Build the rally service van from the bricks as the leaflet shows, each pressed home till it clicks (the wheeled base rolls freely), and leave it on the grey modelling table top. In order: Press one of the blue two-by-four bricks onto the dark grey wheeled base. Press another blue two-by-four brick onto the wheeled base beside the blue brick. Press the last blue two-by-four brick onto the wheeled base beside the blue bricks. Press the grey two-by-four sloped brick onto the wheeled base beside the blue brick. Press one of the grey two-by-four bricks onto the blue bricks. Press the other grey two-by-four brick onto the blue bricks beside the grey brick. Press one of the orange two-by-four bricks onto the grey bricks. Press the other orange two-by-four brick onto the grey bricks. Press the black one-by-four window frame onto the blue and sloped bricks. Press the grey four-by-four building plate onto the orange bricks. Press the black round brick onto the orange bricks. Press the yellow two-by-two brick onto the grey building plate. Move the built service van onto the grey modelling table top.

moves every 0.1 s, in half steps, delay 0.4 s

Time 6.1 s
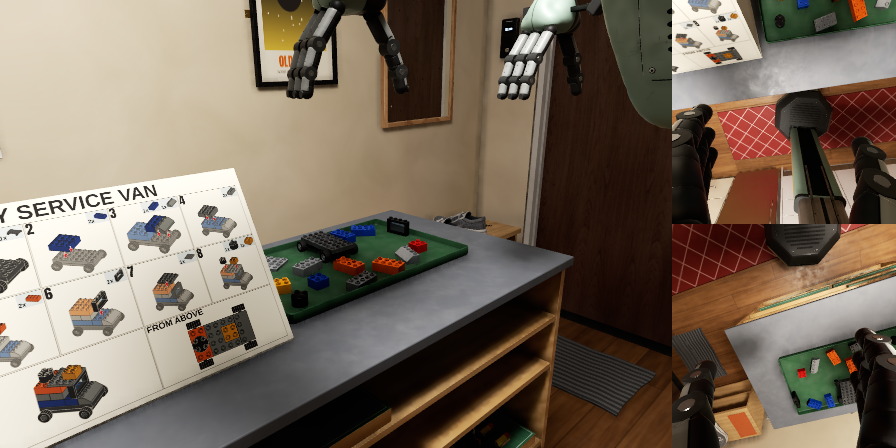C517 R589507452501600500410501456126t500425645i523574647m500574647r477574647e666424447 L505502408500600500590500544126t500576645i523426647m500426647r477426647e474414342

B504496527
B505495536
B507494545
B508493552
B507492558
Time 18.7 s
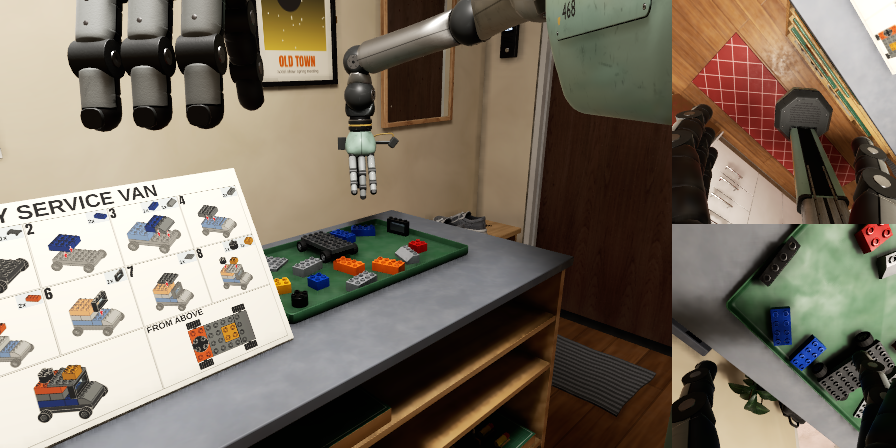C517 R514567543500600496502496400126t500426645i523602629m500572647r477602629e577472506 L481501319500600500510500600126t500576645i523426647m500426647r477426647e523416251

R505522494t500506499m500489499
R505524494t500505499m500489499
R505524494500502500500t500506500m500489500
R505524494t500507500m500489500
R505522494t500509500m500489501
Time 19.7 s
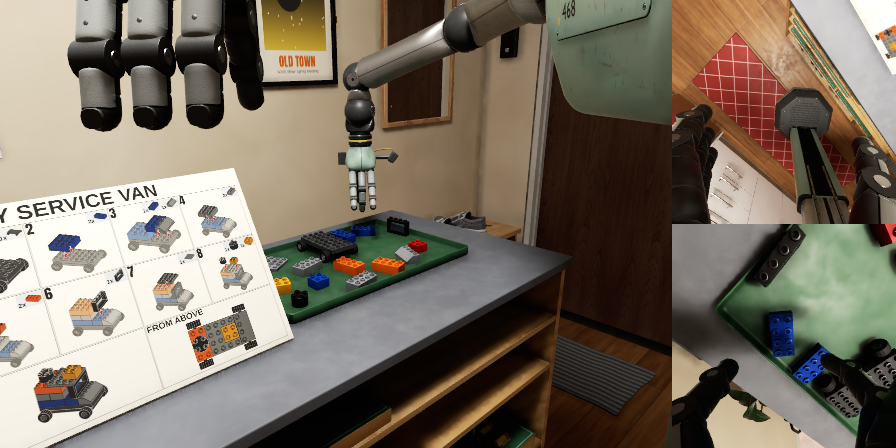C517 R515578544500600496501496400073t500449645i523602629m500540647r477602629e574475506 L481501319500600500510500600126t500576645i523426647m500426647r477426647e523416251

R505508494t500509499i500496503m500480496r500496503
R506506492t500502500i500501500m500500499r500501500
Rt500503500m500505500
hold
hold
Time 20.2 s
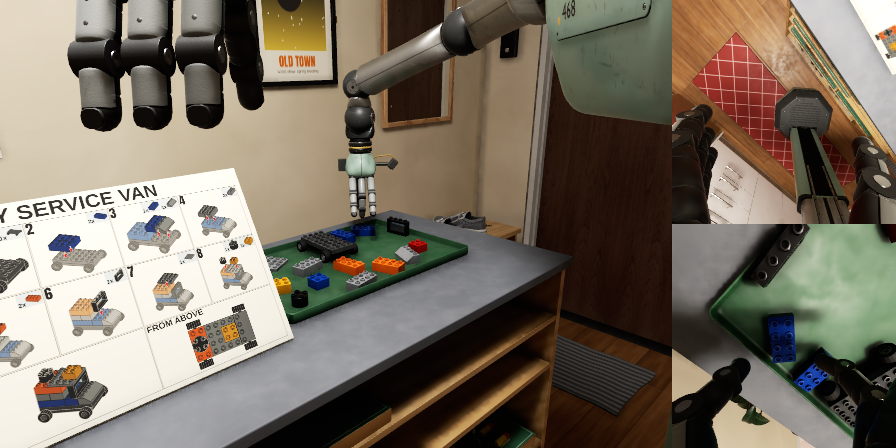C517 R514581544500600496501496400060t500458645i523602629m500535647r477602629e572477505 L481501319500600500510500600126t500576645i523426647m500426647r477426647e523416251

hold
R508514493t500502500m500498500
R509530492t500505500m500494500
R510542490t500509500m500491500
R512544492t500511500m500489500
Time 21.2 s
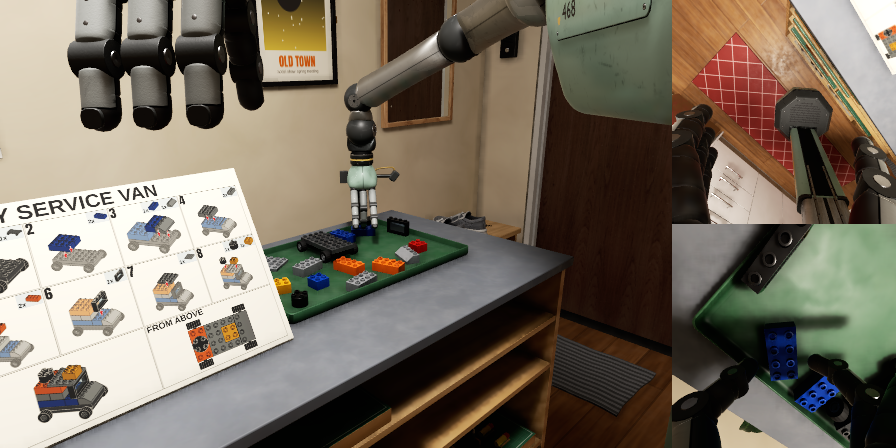C517 R515591543500600496501496400040t500469645i523603629m500527646r477603629e570481504 L481501319500600500510500600126t500576645i523426647m500426647r477426647e523416251

Rt500521490i500494505m500467482r500494505
R508498493t500526488i500494505m500462479r500494505
R508490493t500527488i500494505m500462479r500494505
R506466492i500494505r500494505
R502446488500502500500i500493505r500493505
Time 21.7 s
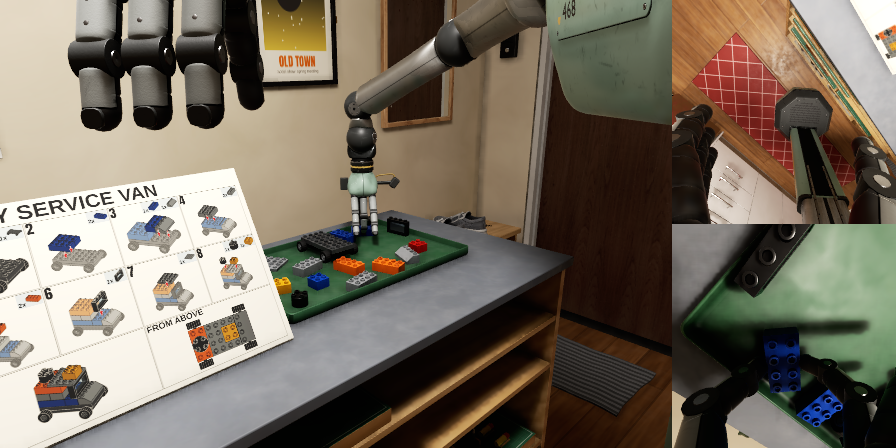C517 R515593543501600496501496400026t500476645i523601631m500520646r477601631e569482504 L481501319500600500510500600126t500576645i523426647m500426647r477426647e523416251

R483452473500506500500i500493505r500493505
R459470452500512500500
R441482437500530500500i500495503r500495503 L501502496
R430484431500548500500e428518481
R427486425500562500500
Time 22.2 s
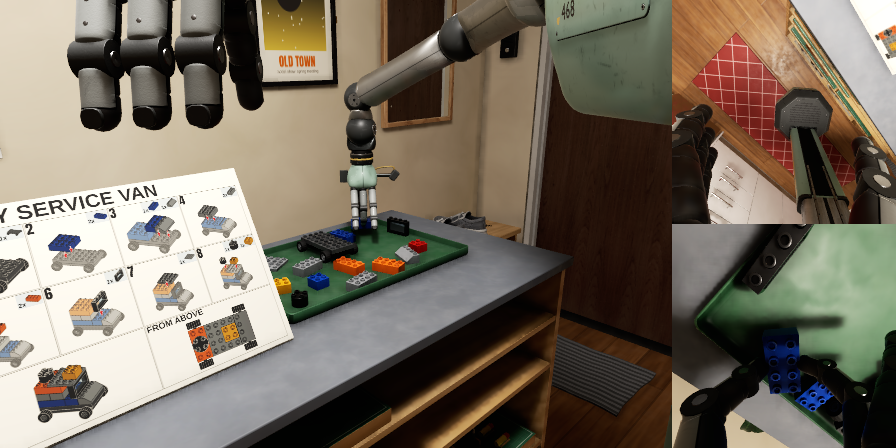C517 R515585543501600497499497400025t500477644i523592638m500520646r477592638e572478505 L481501319500600500510500600126t500576645i523426647m500426647r477426647e523416251

R427484428500568500500i500497501r500497501
R434488429498568499500
R442492435499564502500i500497502r500497502
R461506456500552500500i500495502r500496502
R483518476500538500500
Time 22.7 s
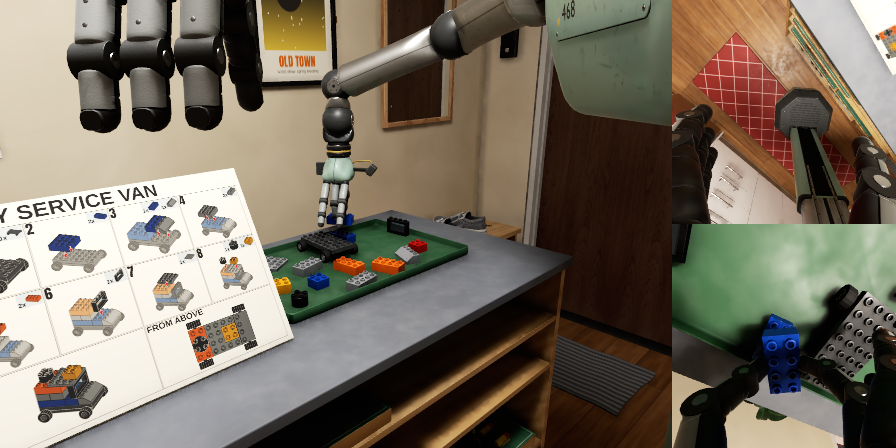C517 R496580526499600497460497408025t500477644i523585642m500520646r477585642e563479503 L481502319500600500510500600126t500576645i523426647m500426647r477426647e523416251

R497514487499522502500i500498501r500498501
Ri500498501r500498500
R505500497
hold
hold
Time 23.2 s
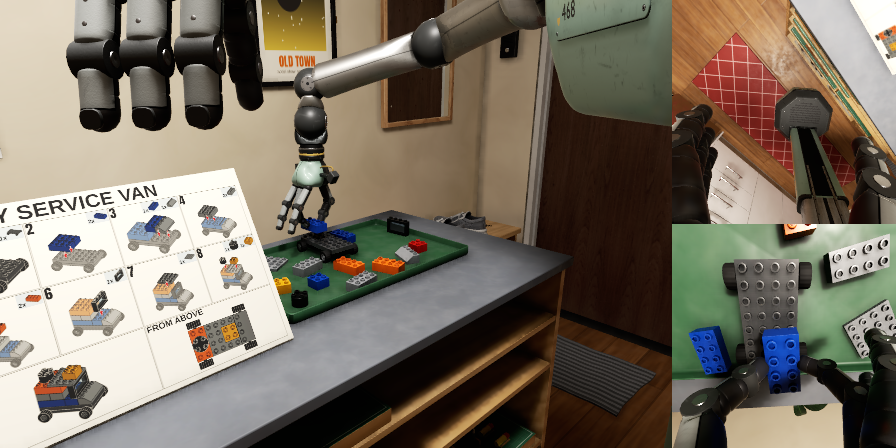C517 R484581514498600498422497438025t500477644i523579645m500520646r477580645e556483500 L481501319500600500510500600126t500576645i523426647m500426647r477426647e523416251

R504508495
R503514497501500498500
R505514497
R505512497
R507510495
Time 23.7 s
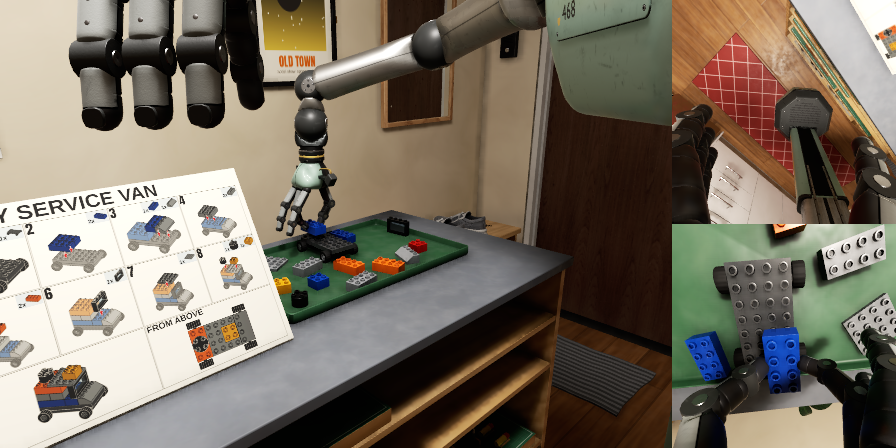C517 R483581514497600498421496439025t500477644i523578645m500520646r477578644e556484500 L481501319500600500510500600126t500576645i523426647m500426647r477426647e523416251

R505506494
R504506495
R505508497
R507514495
R507520495
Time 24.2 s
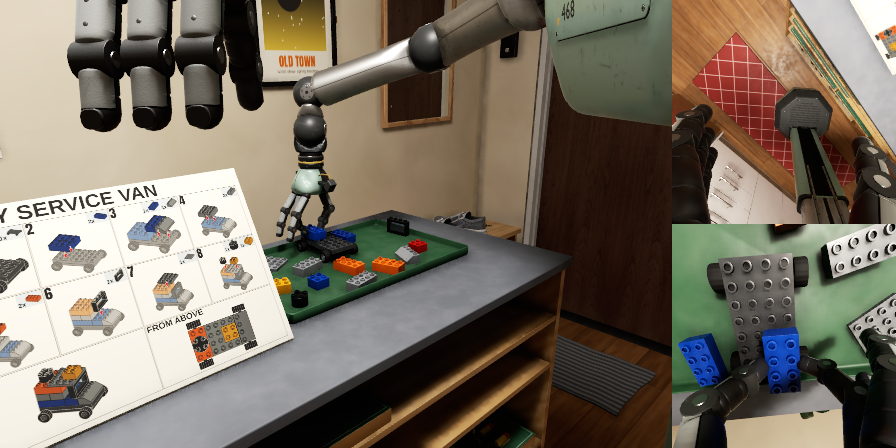C517 R483585515498600498421497439025t500477644i523578645m500520646r477578644e555485499 L481501319500600500510500600126t500576645i523426647m500426647r477426647e523416251

R507526495
R507532495
R506530492
R506526492
R506518492
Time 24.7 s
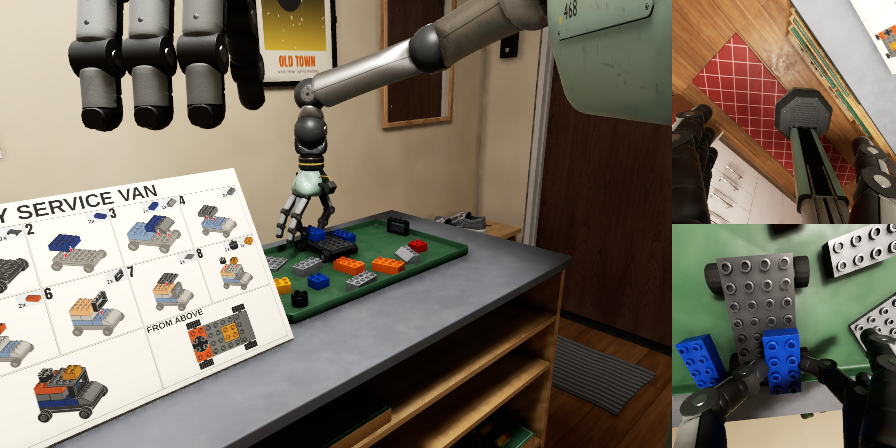C517 R483585515497600499421497439024t500478644i523578645m500520645r477578644e554486499 L482501319499600500510500600126t500576645i523426647m500426647r477426647e523416251

R506510492
hold
R506510492
hold
hold
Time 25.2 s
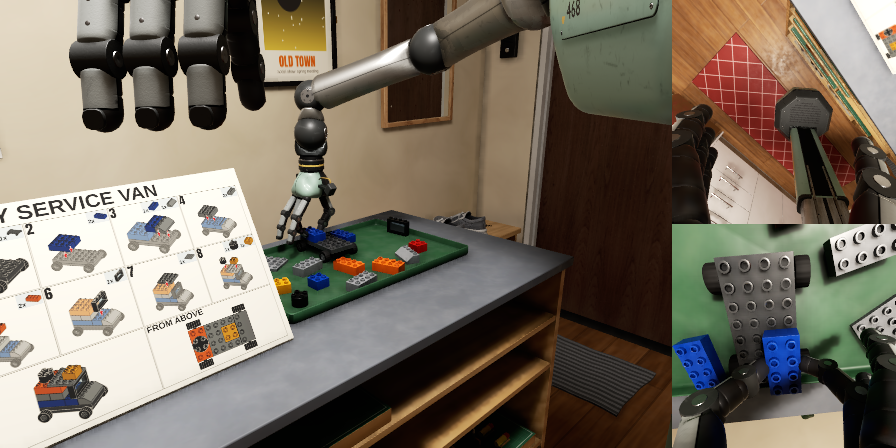C517 R483586515498600499421497439024t500478644i523578645m500520645r477578644e554486499 L482502319500600500510500600126t500576645i523426647m500426647r477426647e523416252

hold
hold
hold
hold
hold
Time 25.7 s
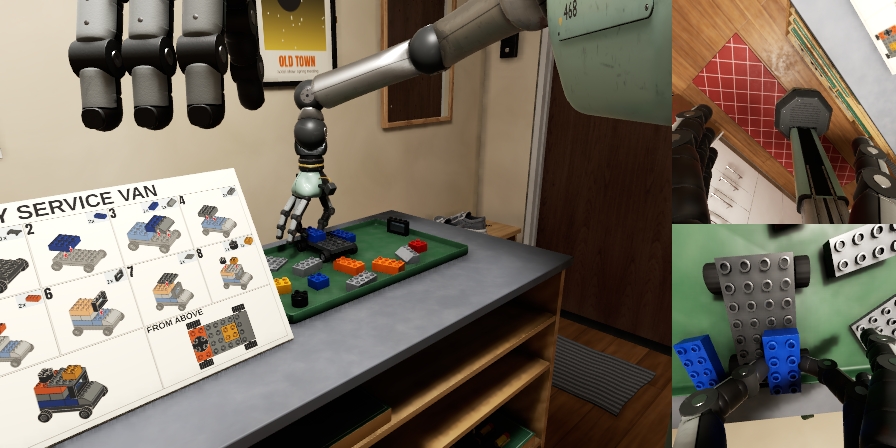C517 R483586515498600498421497439024t500478644i523578645m500520645r477578644e554486499 L482501319499600500510500600126t500576645i523426647m500426647r477426647e523416251

R506506492t500513496m500479493
R506502492t500501500m500499500
Rt500499500m500501500
hold
R507502495t500500499
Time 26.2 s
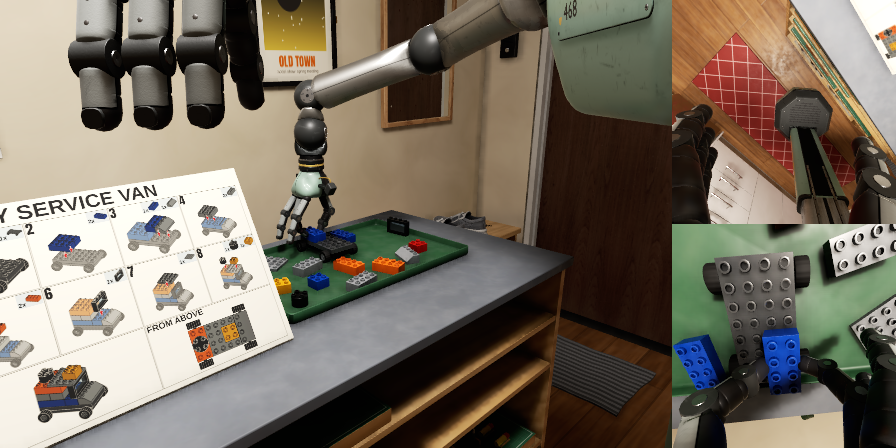C517 R483586515498600498421497439024t500478644i523578645m500520645r477578644e554486499 L482501319500600500510500600126t500576645i523426647m500426647r477426647e523416251

R505498494t500499500i500502499m500501500r500502499
R505486494500498500500t500495500i500503499m500505500r500503499
R505470497500490500500t500490500i500514493m500511500r500513493
R515456504500464500500t500486501i500518489m500513501r500516491
R524452512500434500500t500486501i500516489m500513501r500516490
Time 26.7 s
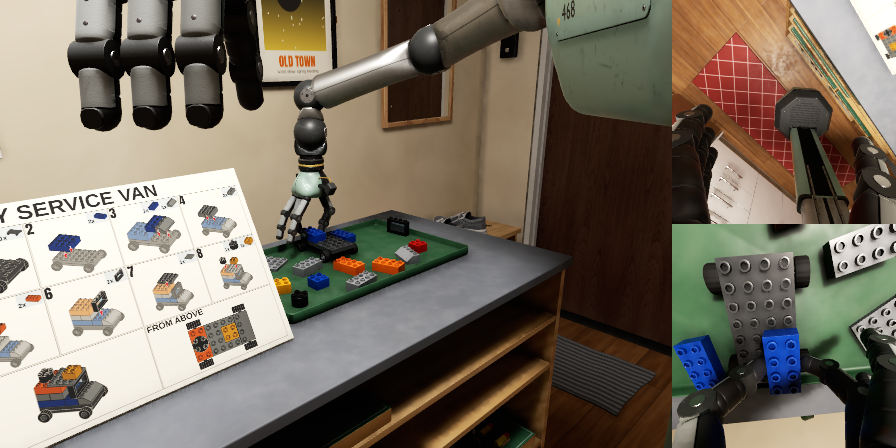C517 R483586515498600498421497439029t500475644i523578645m500522646r477578644e554486499 L481501319500600500510500600126t500576645i523426647m500426647r477426647e523416251

R540474530500414500500t500487501i500509493m500512501r500513491
R554498544500400500500t500487500i500507494m500512500
R562516550500396500500t500487500i500505496m500512500r500505496e488496496
R559524548500394500500t500488500i500504496m500512500r500502498
R548530539502396501500t500492500
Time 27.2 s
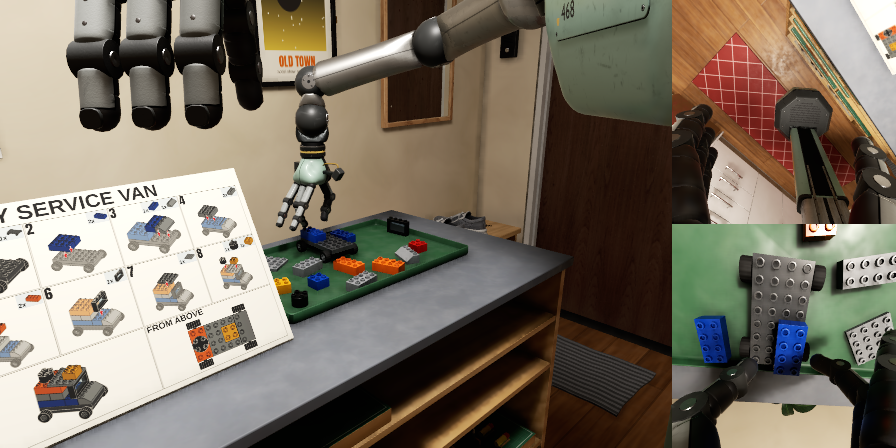C517 R486576517499600497448497415056t500462645i523594637m500536647r477595635e559480502 L481501319500600500510500600126t500576645i523426647m500426647r477426647e523416251

R538534526502406501500i500504497
R524532512500424500500r500502498
R511526499501444498500r500503497
R506514492501472498500i500504497
R506504492500492500500i500504496
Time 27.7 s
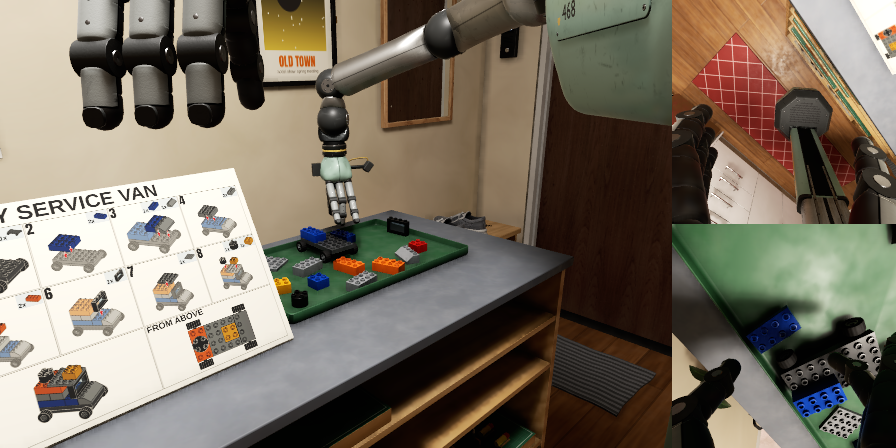C517 R500582531501600497542497409087t500447645i523596635m500552647r477601631e564478503 L481501319500600500510500600126t500576645i523426647m500426647r477426647e523416251

Rr500504497
hold
R508500493r500503498
R517498483498500499500
R527496470497500497500
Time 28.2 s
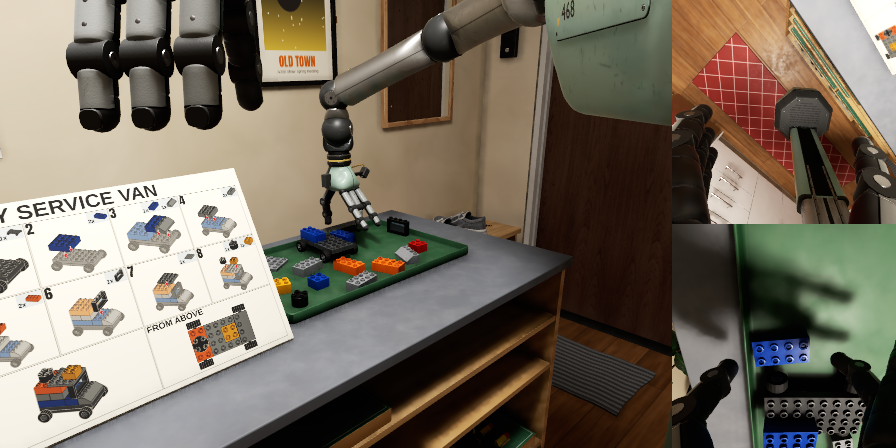C517 R502587532503600497570496429089t500446645i523600631m500553647r477600631e562479503 L481501319500600500510500600126t500576645i523426647m500426647r477426647e523416251

R539496462497500495500r500499501
R544498456493500492500
R535508466492502494500
R522516479494502495500
R510518488
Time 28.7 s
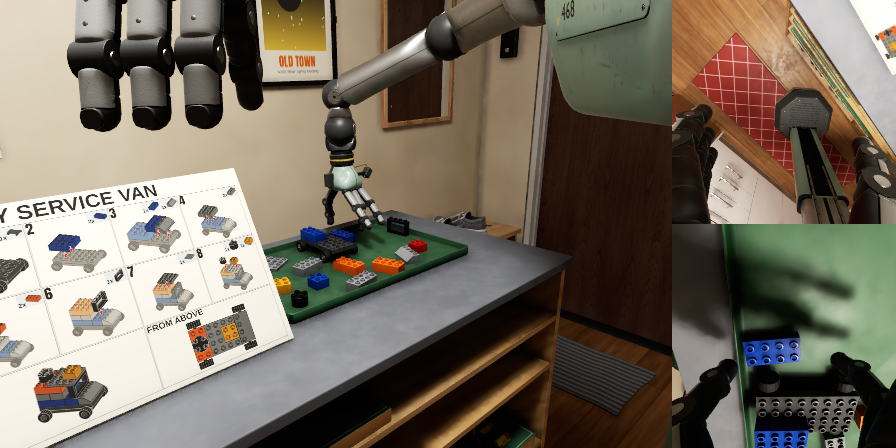C517 R505586528504600496570494429089t500446645i523602629m500553647r477602629e567478504 L481501319500600500510500600126t500576645i523426647m500426647r477426647e523416251

R505512491
R512506489
R519502482
R525502479
R525502479
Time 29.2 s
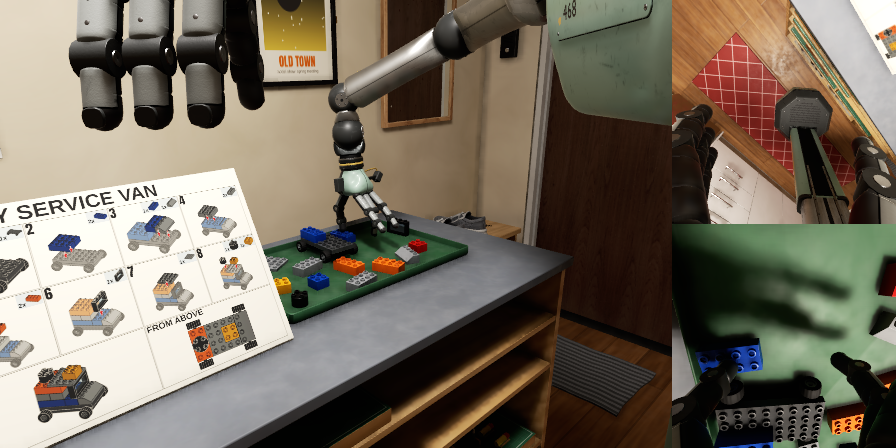C517 R511589523508599492569488429089t500446645i523602629m500553647r477602629e568478504 L481501319500600500510500600126t500576645i523426647m500426647r477426647e523416251

R524502480
R519500482
R509490492500500500500
R495478506502500501500t500501500
R474484525505500504500
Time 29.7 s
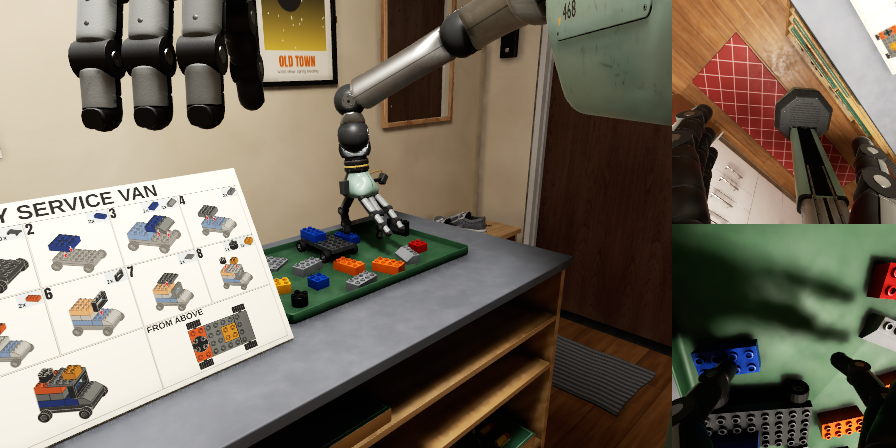C517 R515589519508599492569489429090t500445645i523602629m500553647r477602629e573477506 L482501319500600500510500600126t500576645i523426647m500426647r477426647e523416251

R460498540508500506500
R467506535508500506500
R478504524506500505500
R492502509
R501500498
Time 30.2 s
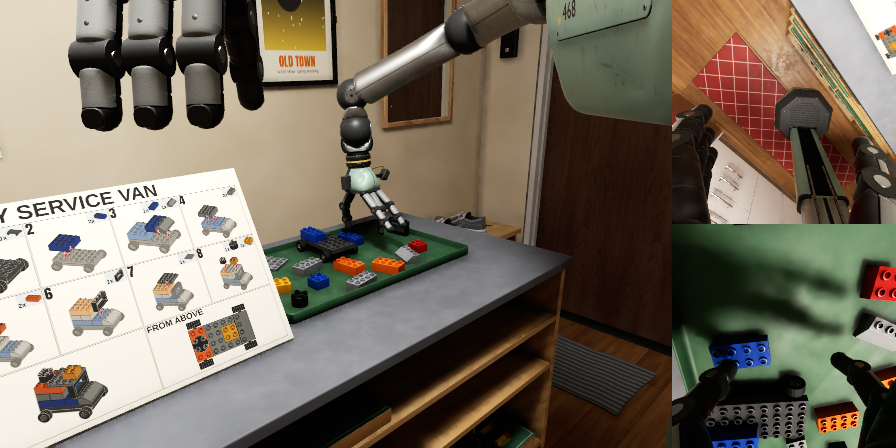C517 R512586522506600494569492428090t500445645i523602629m500553647r477602629e571477505 L482501319500600500510500600126t500576645i523426647m500426647r477426647e523416251

hold
hold
R503508497t500501500
R501518498t500505500m500496500
R504524498t500508500m500493500
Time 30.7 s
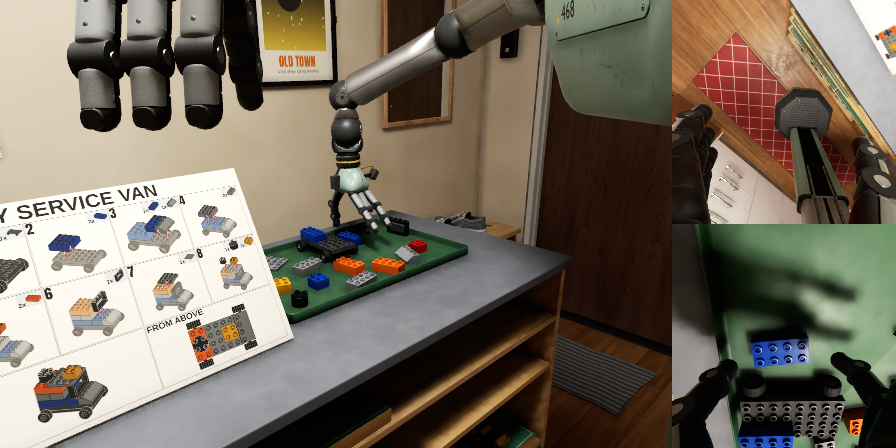C517 R507587527503600497569496428089t500445645i523602629m500553647r477602629e569478505 L481501319500600500510500600126t500576645i523426647m500426647r477426647e523416251

R505524497t500511500m500490500
R504520495t500509500m500489500
R505516494t500507500m500489500
Rt500505500m500489500
Rt500505500m500495500
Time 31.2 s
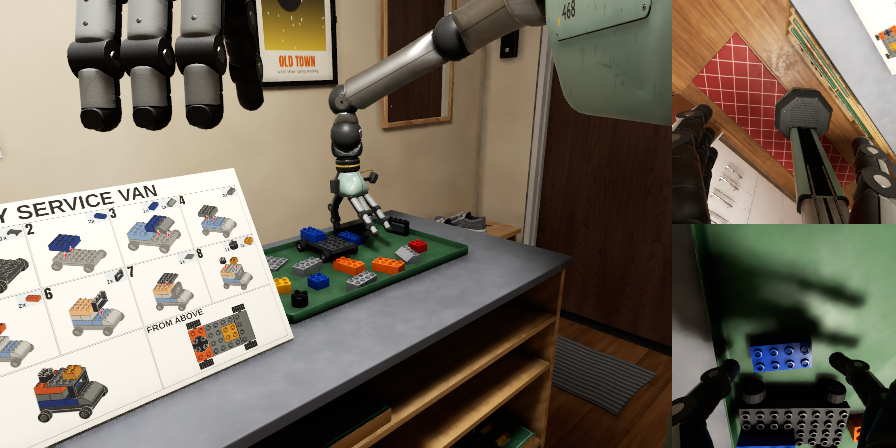C517 R507591528503600498569496428081t500450645i523602629m500549647r477602629e567480504 L481501319500600500510500600126t500576645i523426647m500426647r477426647e523416251

Rt500507500m500495500
Rt500505499i500499501m500491498
R505498497t500515498i500496503m500474493r500497502
R505490497t500525494i500494505m500460485r500494505
R504466495t500528493i500494505m500458484r500493505
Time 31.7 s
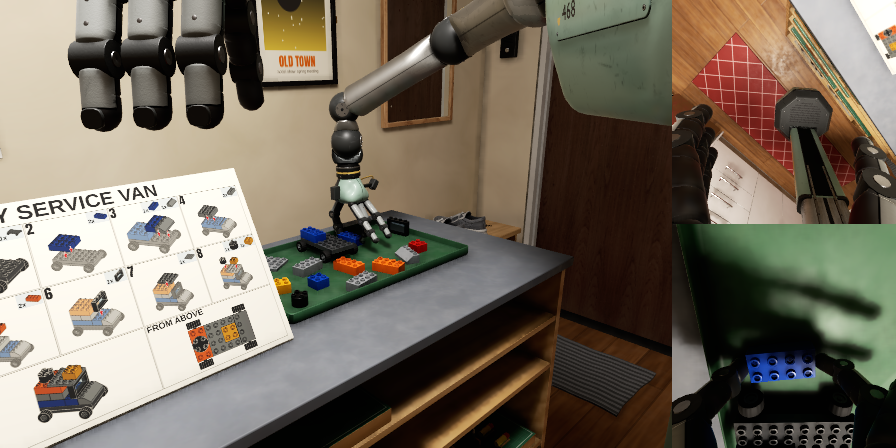C517 R507593527503600498569496428061t500458645i523602629m500537647r477602629e567481504 L481501319500600500510500600126t500576645i523426647m500426647r477426647e523416251

R499444494t500531492i500494505m500458484r500494505
R480442484500502500500i500494505r500494505
R457452473500504500500i500493505r500493504e432502486
R438460465498508499500i500493504r500493505
R434466464500512497500i500493504r500494504
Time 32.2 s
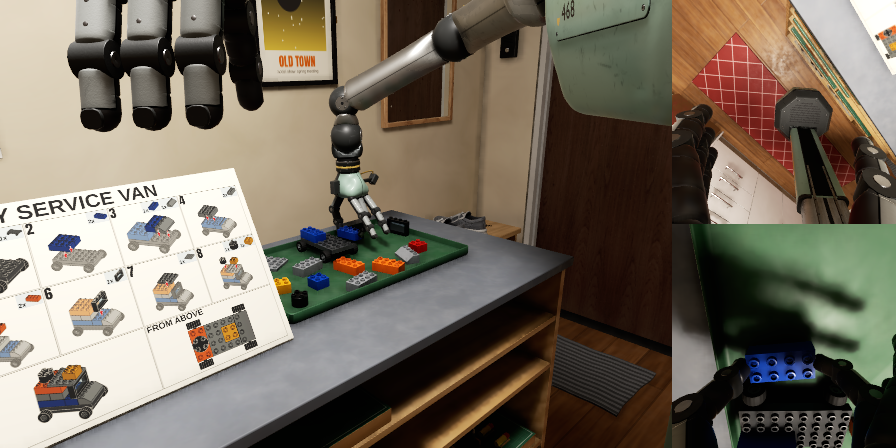C517 R507586527503600498569497428057t500460645i523596634m500534646r477596635e569478505 L481501319500600500510500600126t500576645i523426647m500426647r477426647e523416251

R454490471500512497500i500493504r500493504
R479508481500510500500i500493504r500495503
R498510490500506500500i500493504
Ri500494503r500497501
R507502495
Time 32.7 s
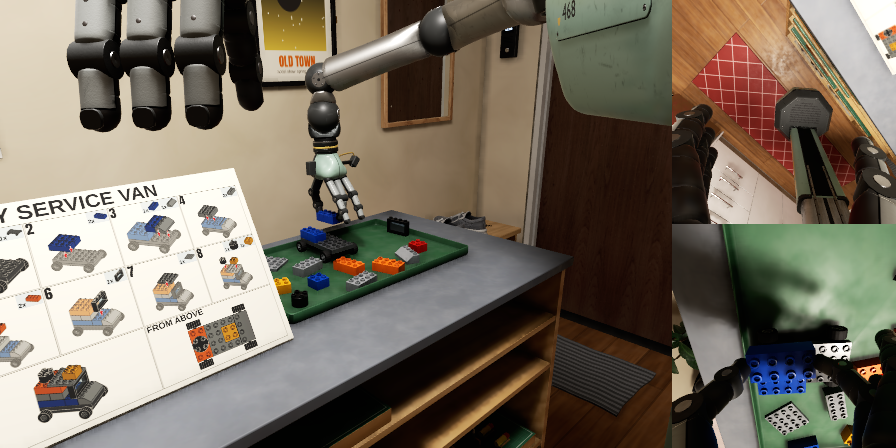C517 R491577521503600497563496423056t500460645i523586641m500534646r477587641e558477502 L481502319500600500510500600126t500576645i523426647m500426647r477426647e523416251

hold
Rr500497501
hold
R505504494502500501500
R505510491503500503500
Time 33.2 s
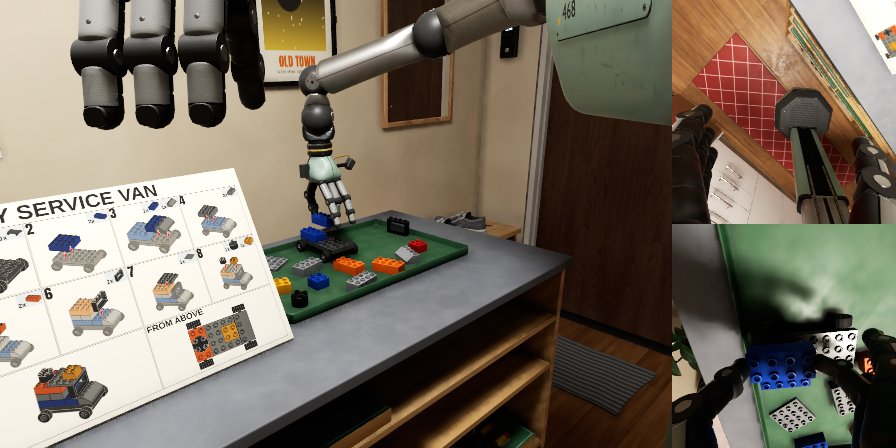C517 R491579520503600497561496421056t500460645i523579645m500534646r477581644e557478501 L482501319499600500510500600126t500576645i523426647m500426647r477426647e523416251

R508516491
R506520492
R502520494
R502516494
R503512493
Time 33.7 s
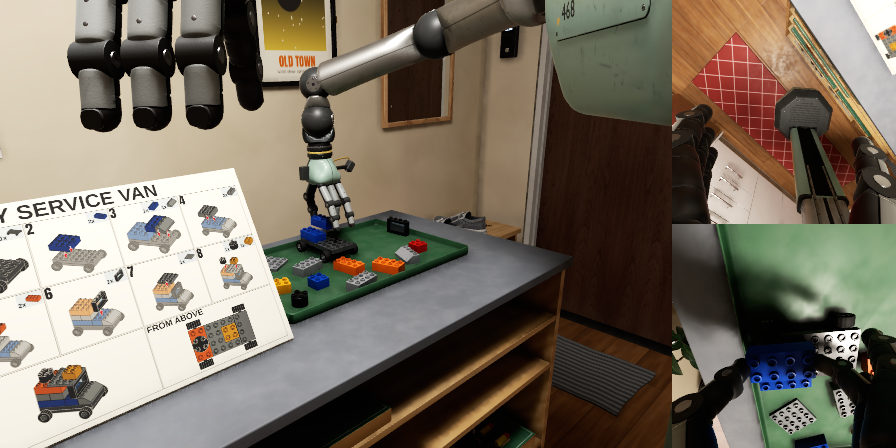C517 R491581519502600498561497421056t500460645i523578645m500534646r477579644e557478502 L481501319500600500510500600126t500576645i523426647m500426647r477426647e523416251

R505508494
R507506495
R507506495
R505510494
R505516494
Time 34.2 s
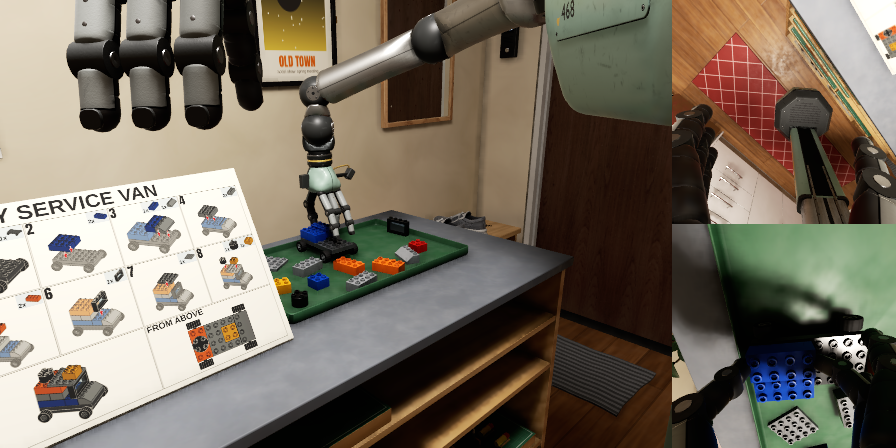C517 R490585519502600498561497421056t500460645i523578645m500534646r477579644e556480501 L481501319500600500510500600126t500576645i523426647m500426647r477426647e523416251

R507522495
R507530495
R507532495
hold
R508522493
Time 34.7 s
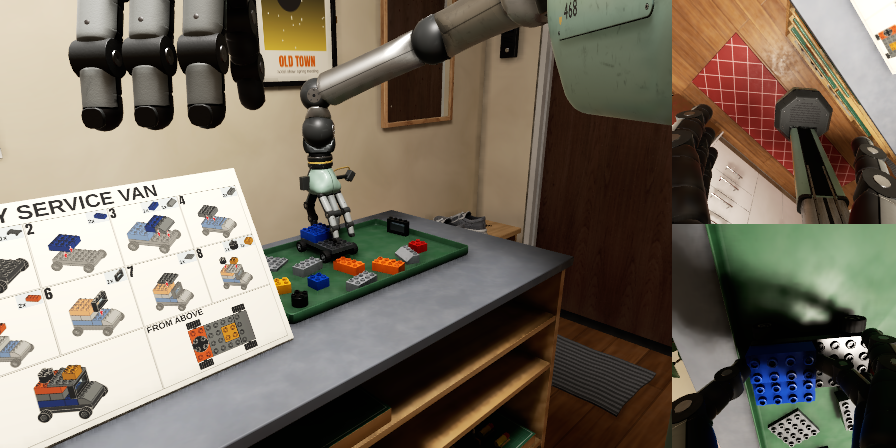C517 R490586519501600499561498421056t500460644i523578645m500535646r477579644e556481501 L482501319499600500510500600126t500576645i523426647m500426647r477426647e523416251

R508514493
R508510493
hold
hold
hold
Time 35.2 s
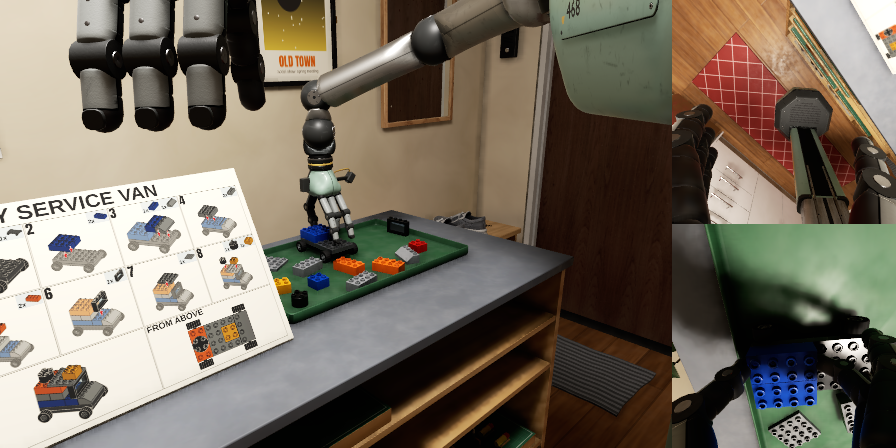C517 R490586519501600499561498421056t500461644i523578645m500535646r477579644e555481500 L482502319500600500510500600126t500576645i523426647m500426647r477426647e523416252

hold
hold
hold
R507506495t500519497m500470492
R507502495t500504499m500492499
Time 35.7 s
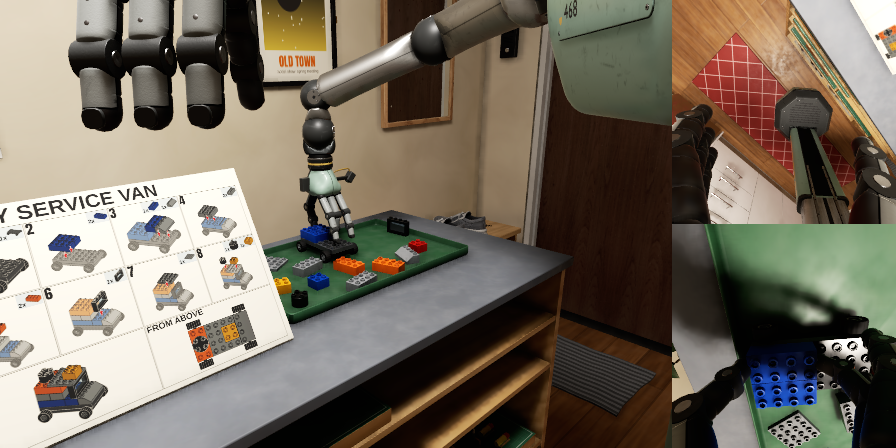C517 R490586519502600499561498421056t500461644i523578645m500535646r477579644e555481500 L482501319499600500510500600126t500576645i523426647m500426647r477426647e523416251

R507502495t500499500m500500501
Rm500501500
hold
R506496492t500499500m500500499
R505470494t500497500m500502500
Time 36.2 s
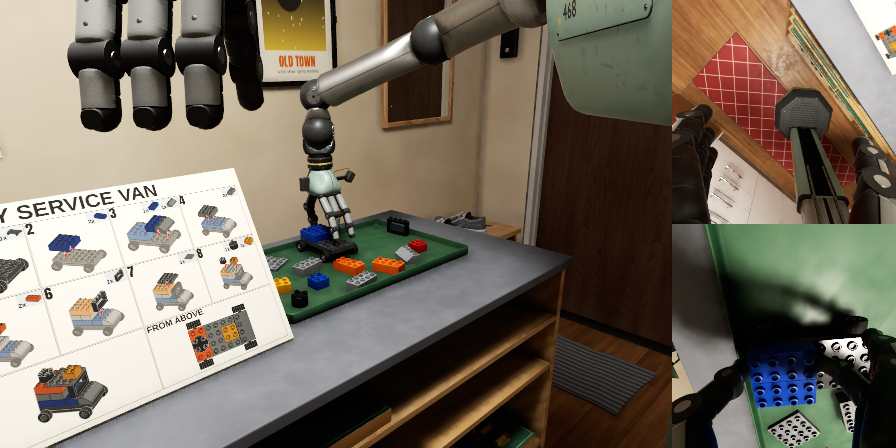C517 R490586519502600498561497421059t500459644i523578645m500536646r477579644e556481501 L481501319500600500510500600126t500576645i523426647m500426647r477426647e523416251

R502446494t500492500i500510495m500508500r500510495
R491446480t500488500i500514492m500512500r500516491
R477462461t500488500i500517490m500513500r500516490
R457488442500498500500i500513491r500513491
R443508431500494500500t500496500i500511492r500510493
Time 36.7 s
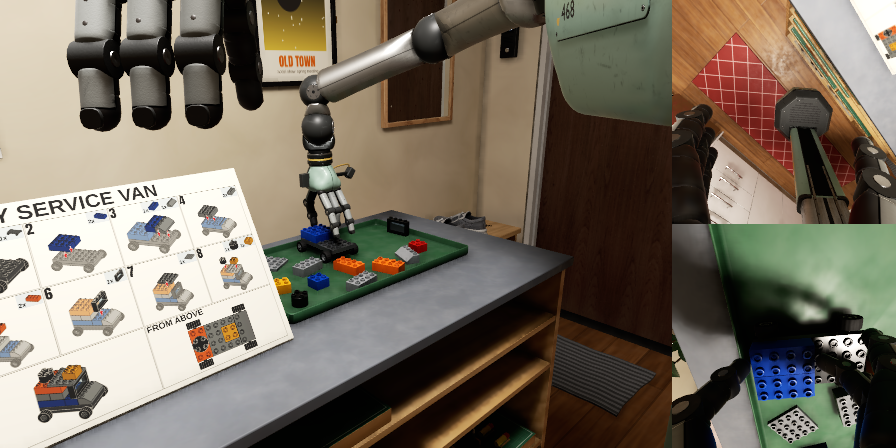C517 R490580519502600498561498421065t500457644i523580644m500540646r477580644e557478502 L481501319500600500510500600126t500576645i523426647m500426647r477426647e523416251

R436518423500488500500
R438518421500488500500r500503497
R440518421500488500500i500504496r500501499
R442518422500486500500r500503497
R444518423500486500500i500503497
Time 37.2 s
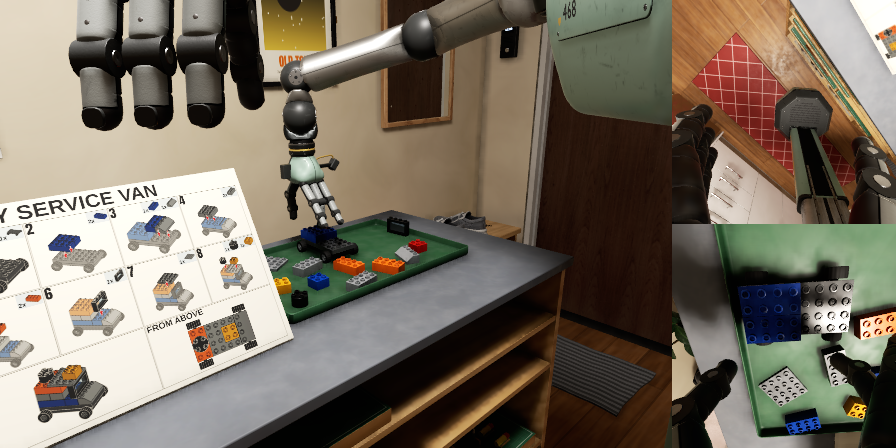C517 R477577504502600498565498424089t500445644i523599633m500552646r477601631e547480497 L481501319500600500510500600126t500576645i523426647m500426647r477426647e523416251

R444518423498486499500
R447518426498486499500
R454518432500488500500
R472518452500490500500
R490516471500494500500i500504496
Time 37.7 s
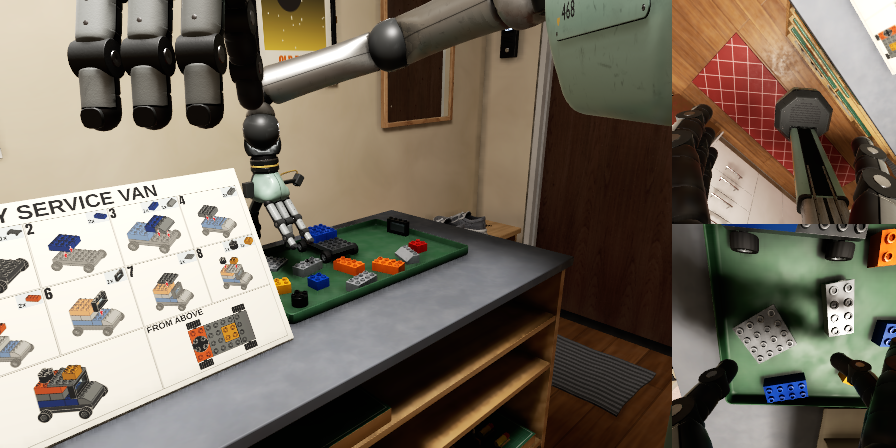C517 R459582484503600498574496433089t500446644i523599632m500552646r477600632e528484483 L481501319499600500510500600126t500576645i523426647m500426647r477426647e523416251

R504510485
hold
R515502491500498500500
hold
hold
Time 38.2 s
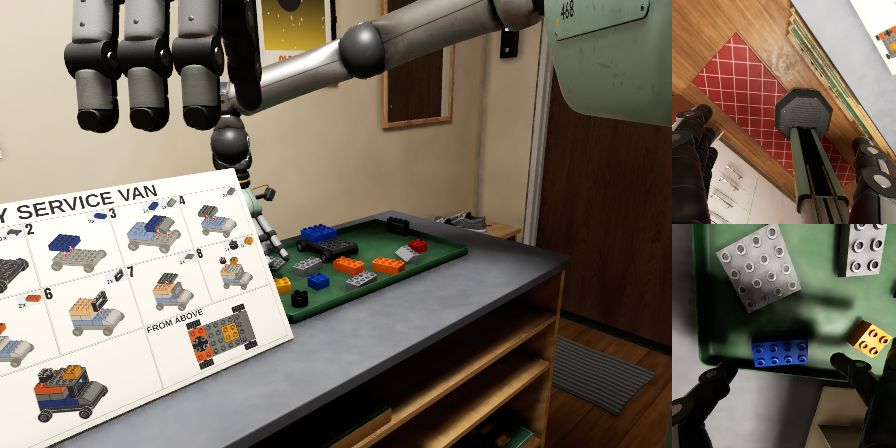C517 R449587475503600498579496439089t500446644i523600632m500552646r477600632e518487472 L481501319500600500510500600126t500576645i523426647m500426647r477426647e523416251

hold
hold
R514500486
R514500483
hold
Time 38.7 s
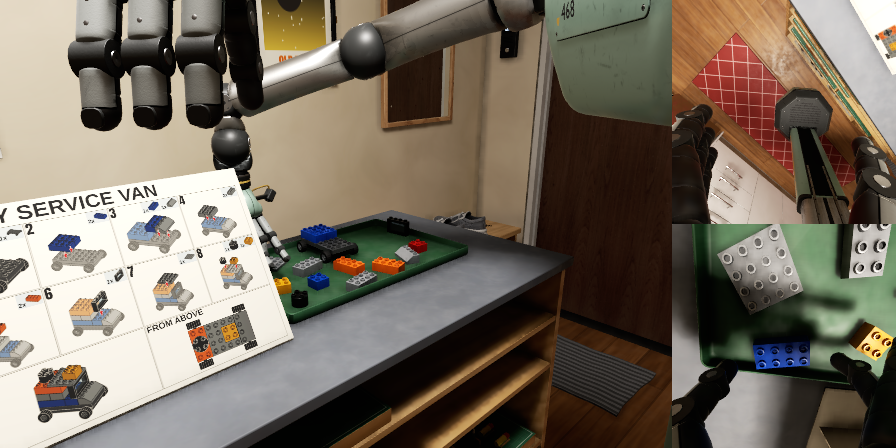C517 R449587475503600498579497439089t500446644i523600632m500552646r477600632e518487472 L481501319500600500510500600126t500576645i523426647m500426647r477426647e523416251

hold
R513502487t500501500i500503497m500499500r500503497
R512510489t500504500m500496500
R510518488t500508500m500492500
R511524486500500497500t500511500i500503497m500489500
R511526486t500510500m500488500r500503497
